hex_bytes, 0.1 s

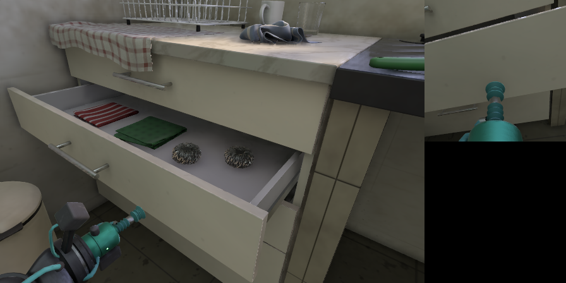R -111 306 311, 60 0 80, 80 0 -60, 40. Camera 337, 1 47 88, 100 -3 0

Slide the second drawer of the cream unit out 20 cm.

7F48B377B800800800000
